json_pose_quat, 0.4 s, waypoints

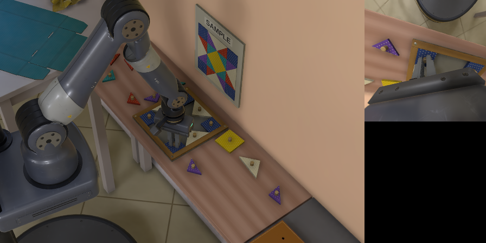R 436 5 28, 1 1 -100, -68 74 0, 9. Base. Camera -40 -1082 1496, 28 59 -76, 90 -43 -1
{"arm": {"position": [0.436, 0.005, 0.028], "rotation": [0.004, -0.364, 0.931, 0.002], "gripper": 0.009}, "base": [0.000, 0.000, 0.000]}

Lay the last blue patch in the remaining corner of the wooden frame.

{"arm": {"position": [0.435, 0.004, 0.027], "rotation": [0.005, -0.364, 0.931, 0.003], "gripper": 0.024}}
